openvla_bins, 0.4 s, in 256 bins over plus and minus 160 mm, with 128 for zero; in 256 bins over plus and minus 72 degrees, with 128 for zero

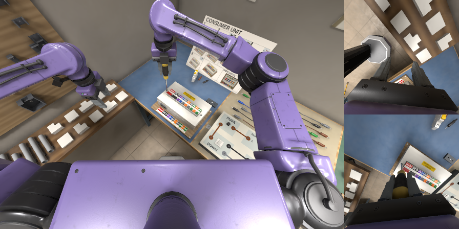R -31 -203 539, 0 44 90, 100 -1 1, 30. L -303 -68 514, 0 43 90, 0 -90 43, 56. Base. Head 0 64. Camera 619, 0 -44 -90

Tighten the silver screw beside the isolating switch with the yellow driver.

128 127 128 128 168 209 0 128 128 128 128 128 128 153 128 128 128 128 128
